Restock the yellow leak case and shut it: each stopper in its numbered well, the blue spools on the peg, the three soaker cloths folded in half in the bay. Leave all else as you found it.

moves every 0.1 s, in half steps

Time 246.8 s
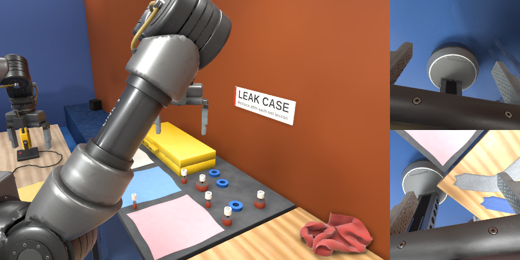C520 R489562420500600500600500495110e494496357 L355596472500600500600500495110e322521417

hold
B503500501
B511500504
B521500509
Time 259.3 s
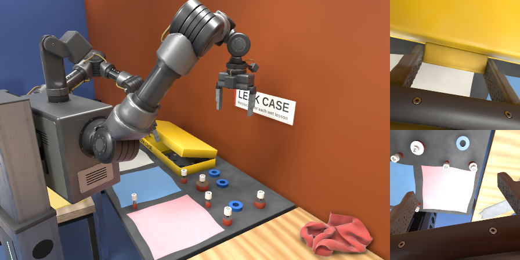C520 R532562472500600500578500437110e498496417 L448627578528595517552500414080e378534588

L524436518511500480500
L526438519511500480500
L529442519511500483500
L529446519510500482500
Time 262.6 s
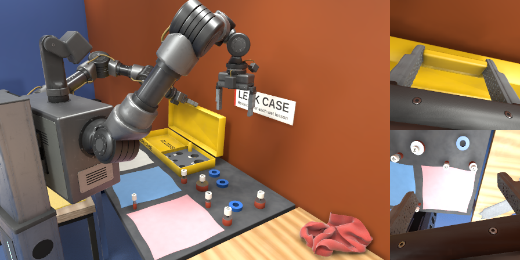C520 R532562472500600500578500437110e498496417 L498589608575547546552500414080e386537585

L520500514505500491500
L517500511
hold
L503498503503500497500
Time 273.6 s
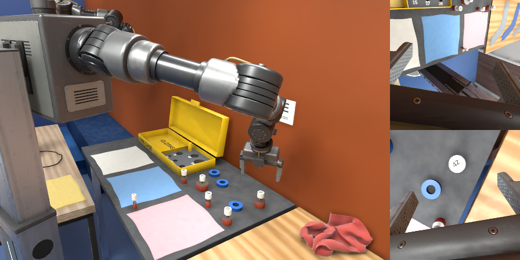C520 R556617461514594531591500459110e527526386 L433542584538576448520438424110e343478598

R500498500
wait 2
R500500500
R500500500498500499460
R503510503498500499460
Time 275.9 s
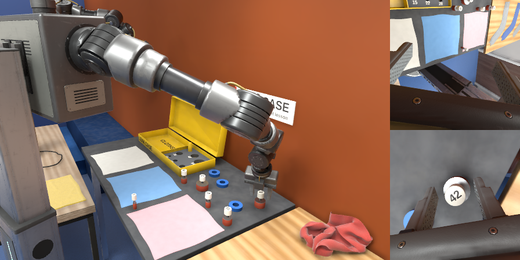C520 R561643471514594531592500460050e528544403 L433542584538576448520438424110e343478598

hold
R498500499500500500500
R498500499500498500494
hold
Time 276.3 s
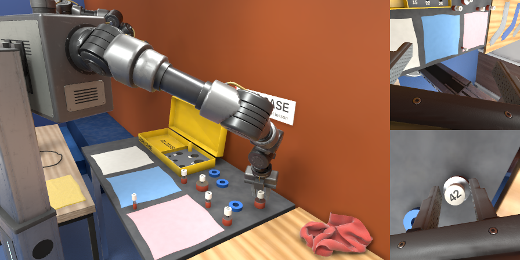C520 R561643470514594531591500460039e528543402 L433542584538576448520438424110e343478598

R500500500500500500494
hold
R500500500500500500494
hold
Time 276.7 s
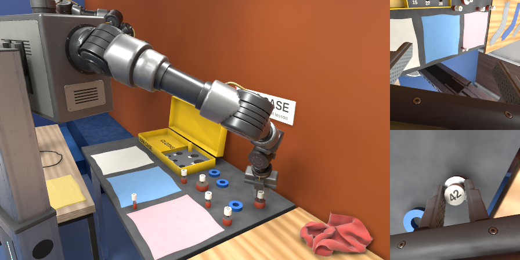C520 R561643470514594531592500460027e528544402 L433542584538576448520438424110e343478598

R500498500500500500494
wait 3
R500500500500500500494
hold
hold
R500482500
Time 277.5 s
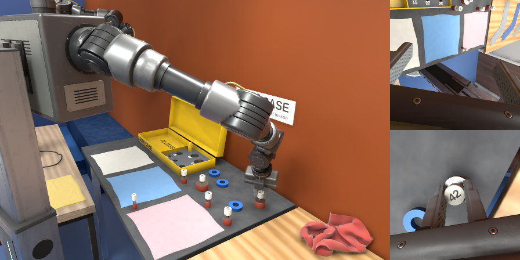C520 R561643470514594531592500460024e528544403 L433542584538576448520438424110e343478598

R500464500
R499440502
R492426506
R478422523500502500500
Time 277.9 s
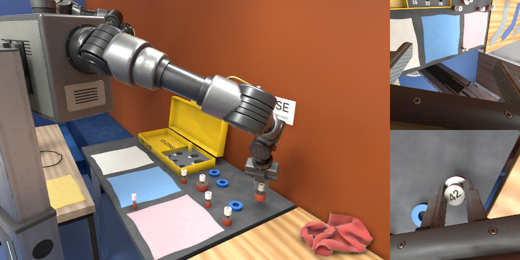C520 R561636471514594531592500460024e529538399 L433542584538576448520438424110e343478598

R459432544
R442456564500504500500
R433480575
R427492579500504500500
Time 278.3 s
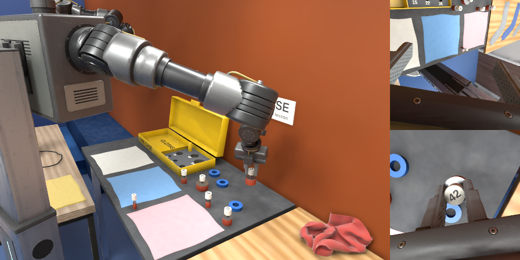C520 R551624481515594531591500458024e530537403 L433542584538576448520438424110e343478598

R429494579500504500500e507522563
R429494576500504500500e506520568
R428494578
R428494578500504500500
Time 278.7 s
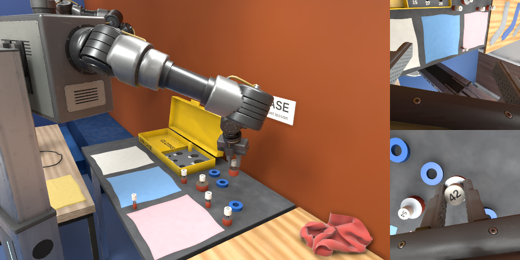C520 R539623495516594531590500456024e531542416 L433542584538576448520438424110e343478598

R428494578
R428496578502504501500 L500500500
R428496578499504502500
R431496580500504500500
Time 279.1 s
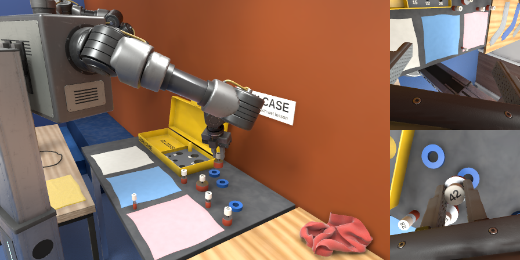C520 R525622510516594531588500453024e530548433 L433542584538576448520438424110e343478598

R436496584500504500500e479512604
R440502585500504500500e474506603
R445500589500504500500e475492606
R448502584e470490599
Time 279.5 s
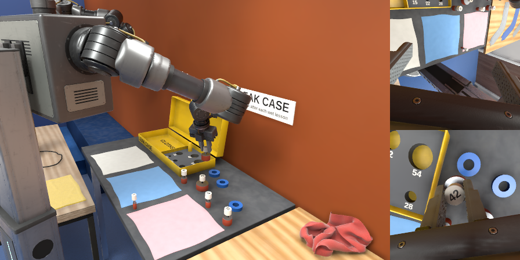C520 R511622529517594530587500451024e525549454 L433542584538576448520438424110e343478598

R456502578500502500500
R461502566500502500500
R468500554
R477500541
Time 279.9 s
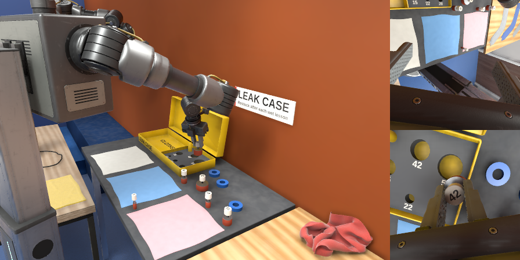C520 R503623543517594529586500449024e518549469 L433542584538576448520438424110e343478598

R484500528500502500500
R491500514
hold
hold
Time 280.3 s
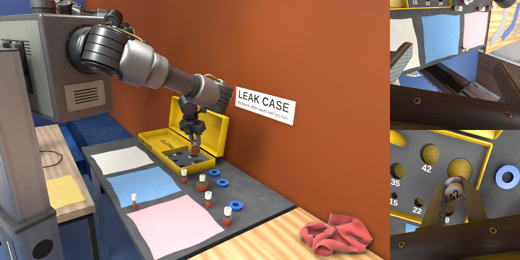C520 R501623547518594529586500449024e516549473 L433542584538576448520438424110e343478598

R500500500
hold
R498500509
R498502522
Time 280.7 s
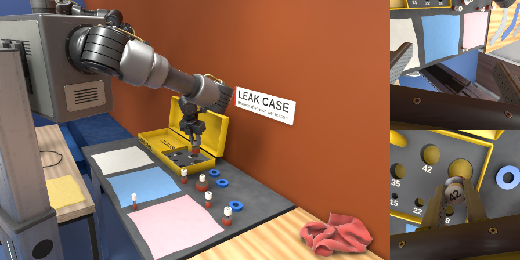C520 R501623548517594529586500449024e516549473 L433542584538576448520438424110e343478598

R497504541
R498508558
R498510571
R499510574
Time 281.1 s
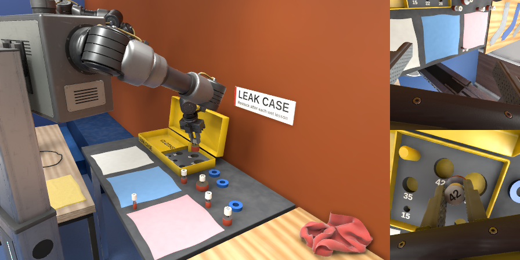C520 R501625560517594529586500449024e510548482 L433542584538576448520438424110e343478598

R498518566
R496532551
R497544532
R500544513503500500500
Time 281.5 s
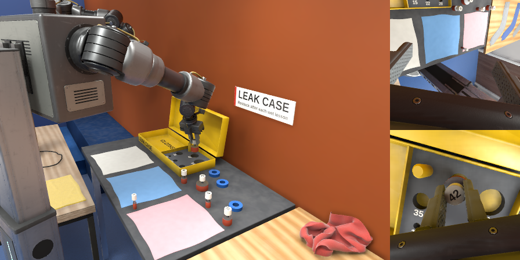C520 R500632569517594529586500449024e501549490 L433542584538576448520438424110e343478598

R500536503
R501524498
R498512499
hold
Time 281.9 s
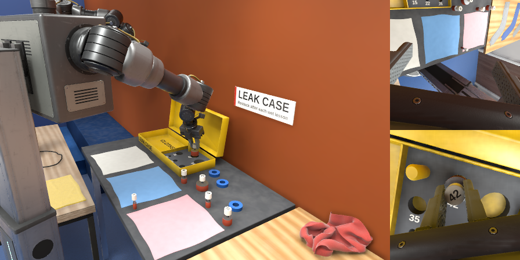C520 R500636569517594530586500449024e500552490 L433542584538576448520438424110e343478598

hold
hold
hold
R501500498
R503502497
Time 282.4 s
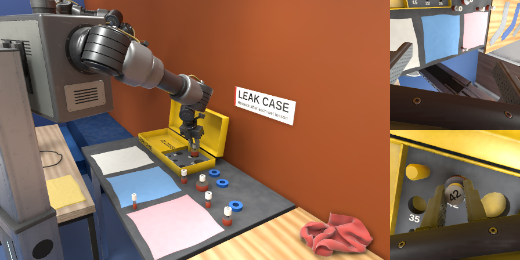C520 R500636569517594530586500449024e500552490 L433542584538576448520438424110e343478598

R501506498
R500508500
R500510500
R500512500
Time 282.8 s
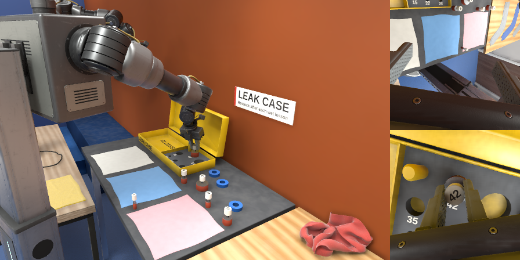C520 R501638569517594530586500449024e499553490 L433542584538576448520438424110e343478598

R498514499
R498514499
R501514498e495500506
R501512498
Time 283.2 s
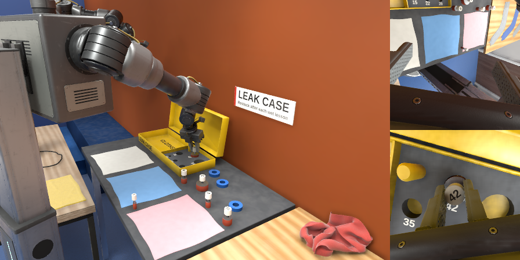C520 R500641569517594529586500449024e498554490 L433542584538576448520438424110e343478598

R500508500
R500506500
hold
hold
hold
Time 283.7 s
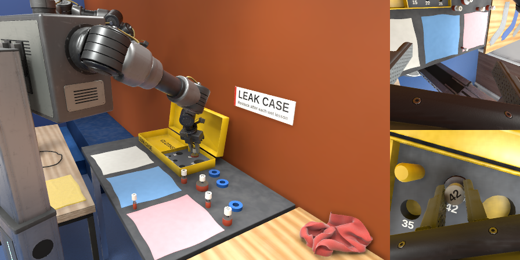C520 R500642569517594530586500449024e497554491 L433542584538576448520438424110e343478598

R500502500500500500522
hold
hold
hold
hold
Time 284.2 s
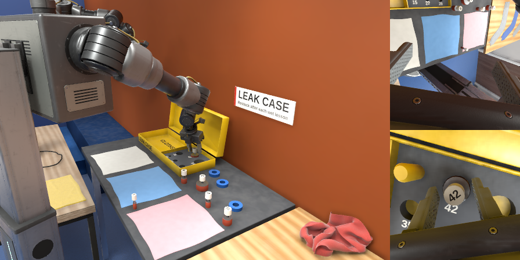C520 R500642569517594530586500449046e497554491 L433542584538576448520438424110e343478598

hold
hold
hold
R500482500
R501462498
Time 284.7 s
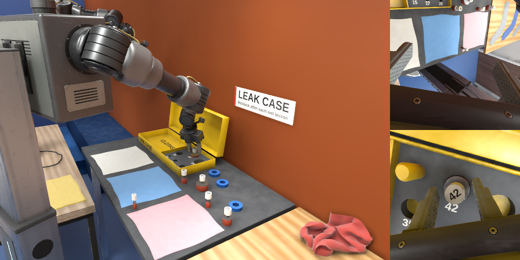C520 R500640569517594530586500449046e498554491 L433542584538576448520438424110e343478598

R501436496
R498428483498498499500
R494436454500496500500
R492456418500492500500
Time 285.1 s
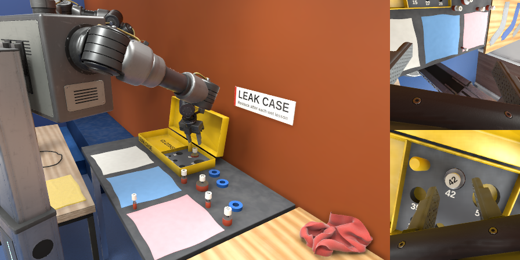C520 R500629565517594530587500450046e505549487 L433542584538576448520438424110e343478598

R491478394499492502500e565506419
R492488387499490502500e559504416
R496498385499490502500
R503502386500490500500
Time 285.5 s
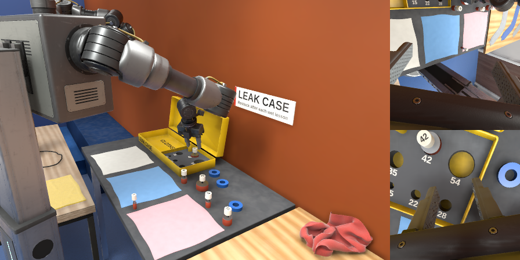C520 R499625544515594531589500455046e517550470 L433542584538576448520438424110e343478598

R513506387497490500500
R522508389497490500500
R526508390499490502500
R528510391500490500500
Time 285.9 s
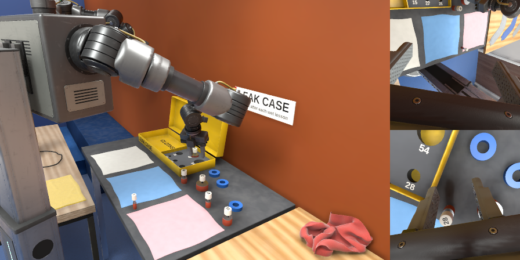C520 R503626520513594532593500462046e525551449 L433542584538576448520438424110e343478598

R528512391500490500500e527488382
R526520397500490500500e519488386
R518540424
R511560455499496502500
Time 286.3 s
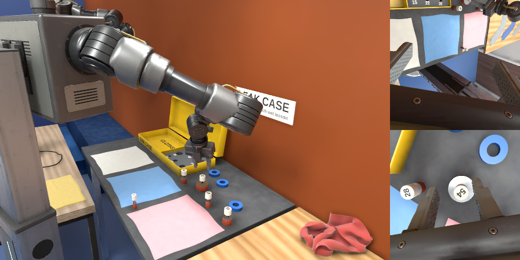C520 R507632502512594533594500467046e529550428 L433542584538576448520438424110e343478598

R504564483
R502556494
R500540500
R498526499
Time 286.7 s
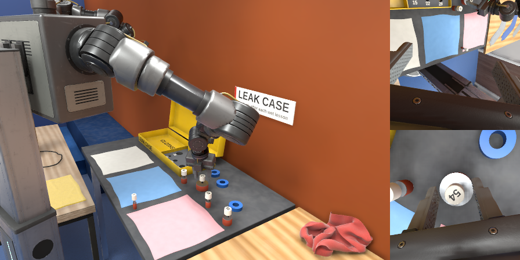C520 R508642501511594532595500468046e526555424 L433542584538576448520438424110e343478598

R499510502
R500504500
R500500500
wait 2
R500500500500500500494
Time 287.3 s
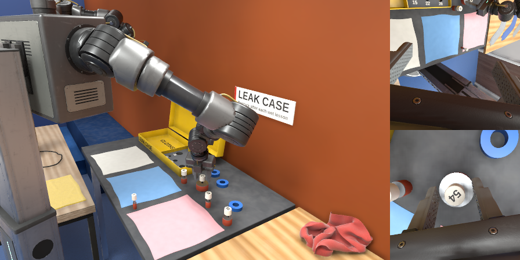C520 R508643501511594532595500468046e526556424 L433542584538576448520438424110e343478598

hold
hold
hold
R500500500500500500494
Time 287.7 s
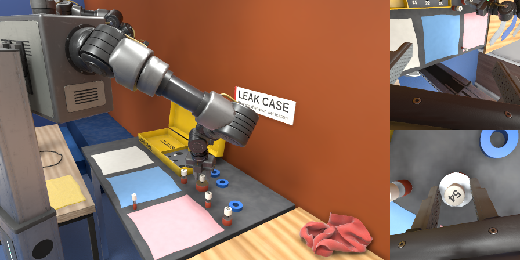C520 R508643501511594532595500468040e526556424 L433542584538576448520438424110e343478598

hold
R500498500500500500494
hold
R500500500500500500494
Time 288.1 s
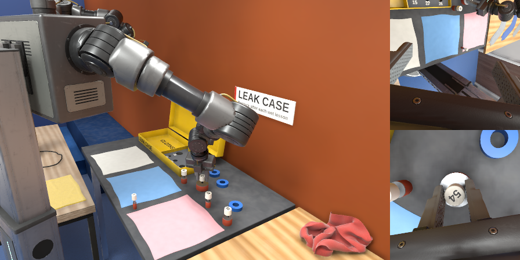C520 R508643501511594532595500468028e526556424 L433542584538576448520438424110e343478598

hold
R500500500500500500494
hold
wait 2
R500484500
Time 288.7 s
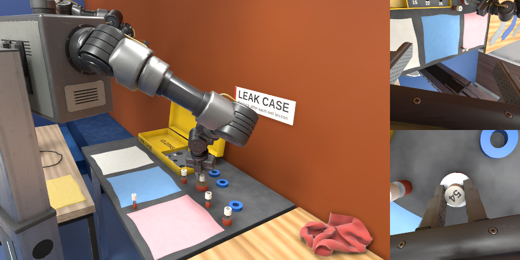C520 R508643501511594532595500468024e526556424 L433542584538576448520438424110e343478598

R500464500
R502438501
R497424503e521460512
R499420523500502500500e519458537
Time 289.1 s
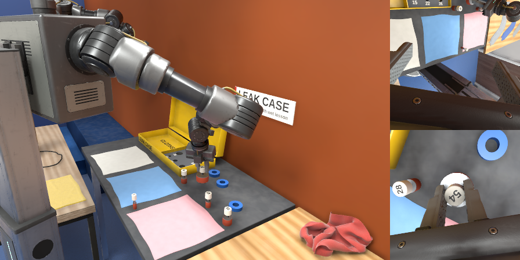C520 R508631501511594532595500468024e528551425 L433542584538576448520438424110e343478598

R497426547500506500500
R496454577500508500500
R497480598500510500500
R496498608500510500500
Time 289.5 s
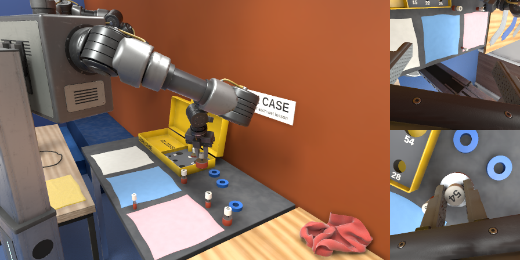C520 R507623517512594532593500462024e529548439 L433542584538576448520438424110e343478598

R495498610500510500500
R495498607500510500500
R495498607501512498500
R494500604501512498500
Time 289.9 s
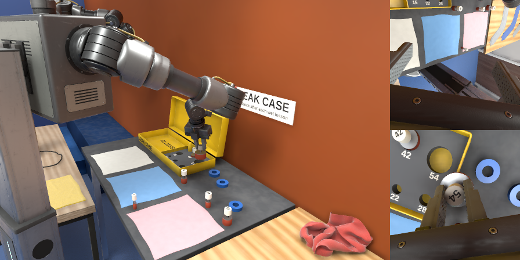C520 R506624536514594531590500457024e523549460 L433542584538576448520438424110e343478598

R495506600501510498500e458492592
R497524576
R499546546501504498500
R499554517
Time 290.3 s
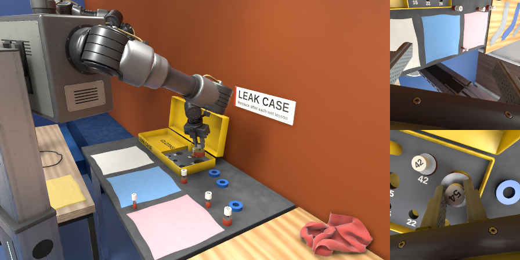C520 R506630552516594530588500452024e515550474 L433542585538576448520438424110e343478598

R500546503
R501532498
R501520498
R498510499
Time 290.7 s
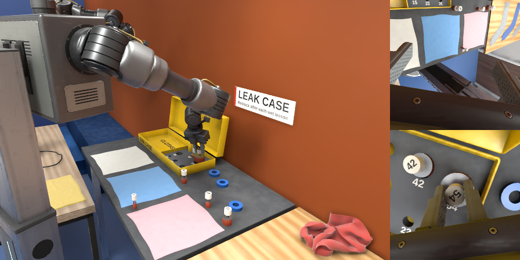C520 R506635552517594530588500452024e513553474 L433542584538576448520438424110e343478598

R498504499
hold
hold
R501500498
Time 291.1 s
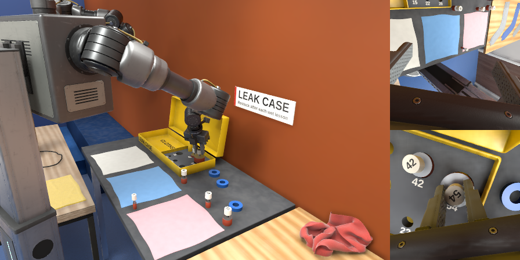C520 R506636552517594530588500452024e513554474 L433542584538576448520438424110e343478598

R503502497
R500504497
R498506499
R500510500
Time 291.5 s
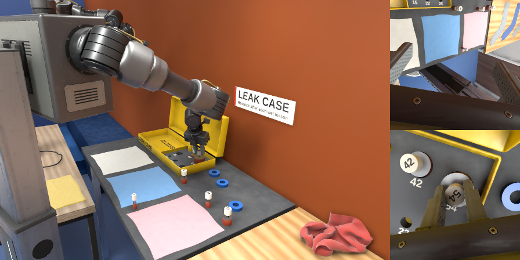C520 R506637552517594530588500452024e513554473 L433542584538576448520438424110e343478598

R501512498
R498514499
R498512499
R500512500
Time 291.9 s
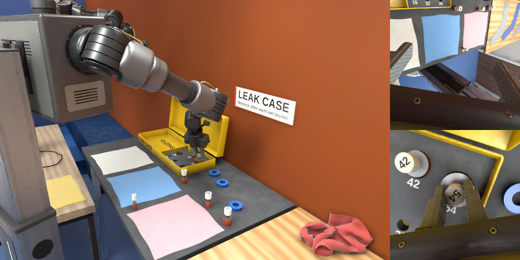C520 R506640551517594530588500452024e512555473 L433542584538576448520438424110e343478598

R500510500
R500510500
hold
R501502498
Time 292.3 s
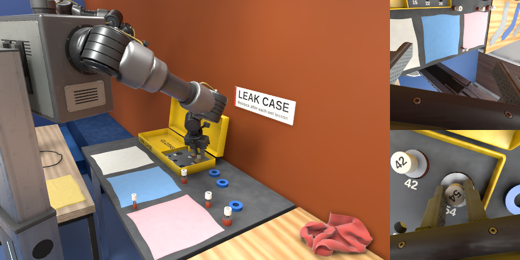C520 R506642552517594530588500452024e511556473 L433542584538576448520438424110e343478598

hold
hold
R500500500500500500522
hold
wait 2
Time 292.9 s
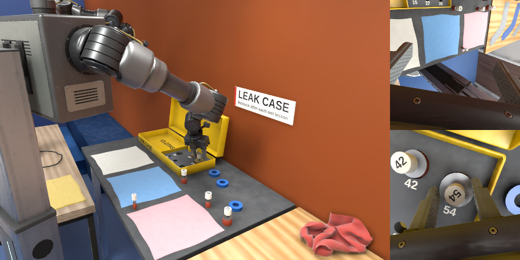C520 R506642552517594530588500452046e511557473 L433542584538576448520438424110e343478598

hold
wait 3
R500484500
R500464497
R501438496
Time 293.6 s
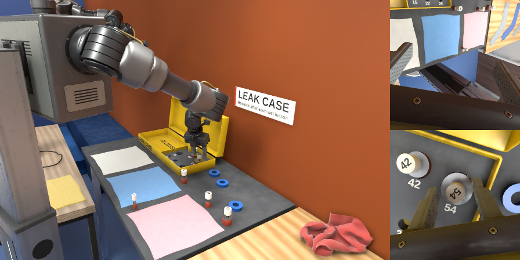C520 R506639552517594530588500452046e512555473 L433542584538576448520438424110e343478598

R499428486e525464495
R499434457500496500500
R498456423499492502500
R499478398497488500500
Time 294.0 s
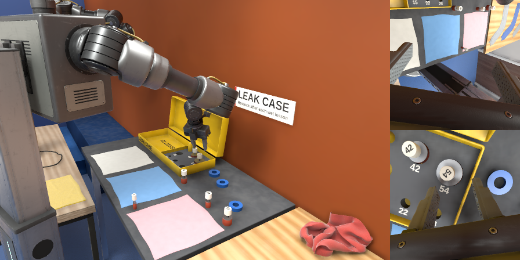C520 R506626542515594531589500455046e519550467 L432542585538576448520438424110e343478598

R501490392499488502500
R506500389500490500500
R514502389500494500500
R521502393499496502500e530486398
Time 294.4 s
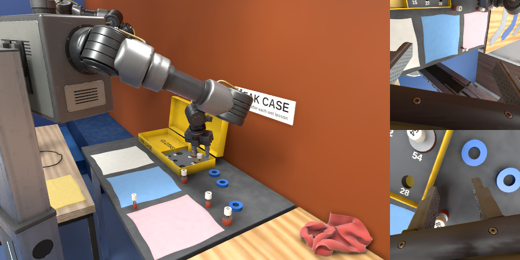C520 R507625520514594532592500460046e526550447 L433542584538576448520438424110e343478598

R525504394499496502500
R528504394
R527504395500496500500
R530502395
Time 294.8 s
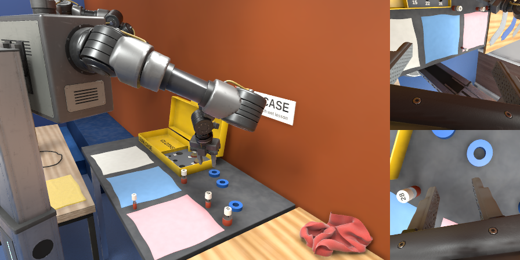C520 R513626499513594532593500462046e530546426 L433542584538576448520438424110e343478598

R527504395500496500500
R527504395
R528504394500496500500
R530502395500496500500
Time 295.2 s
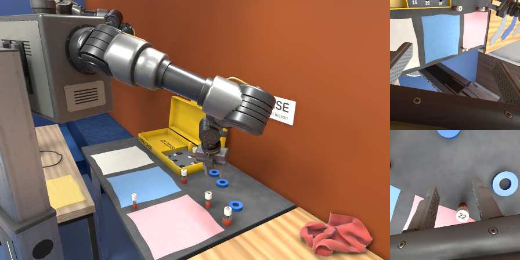C520 R518627478512594532593500464046e529540403 L433542584538576448520438424110e343478598

R530504395
R529502396500496500500
R528504394
R527508395500496500500
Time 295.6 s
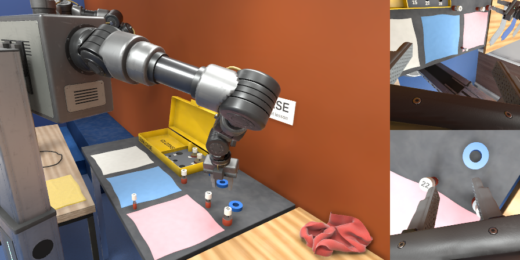C520 R524627458512594532594500466046e525530384 L433542584538576448520438424110e343478598

R526518402
R520538428
R512558461
R503564484
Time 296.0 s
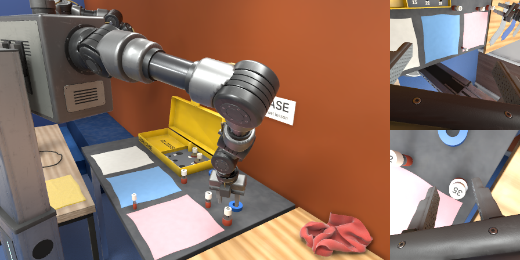C520 R528636445511594532595500467046e522525377 L433542584538576448520438424110e343478598

R501556496
R500538500500500500500
R497524500
R498512499
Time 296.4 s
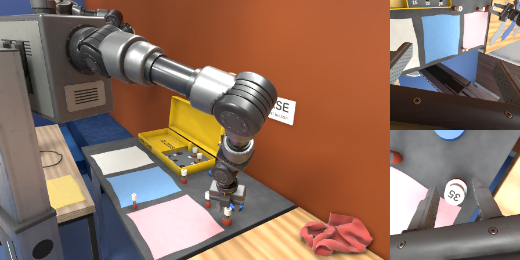C520 R527643445511594532595500468046e522531379 L433542584538576448520438424110e343478598

hold
hold
hold
R499498502500500500494
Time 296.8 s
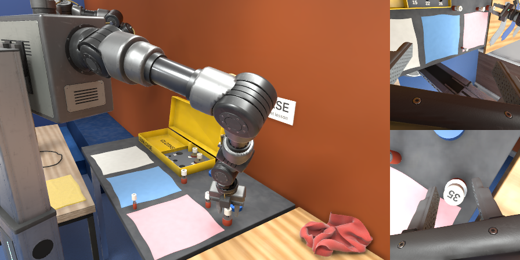C520 R528643445511594532595500467046e522531379 L433542584538576448520438424110e343478598

hold
hold
R500500500500500500494
hold
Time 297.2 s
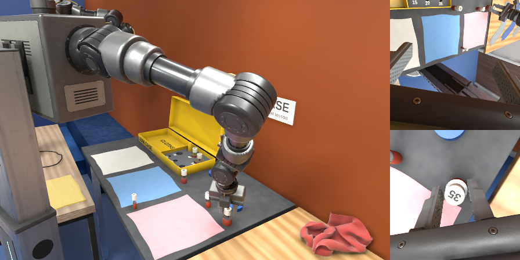C520 R527643445511594532595500467034e522531379 L433542584538576448520438424110e343478598

R500500500500500500494
hold
R500500500500500500494
hold
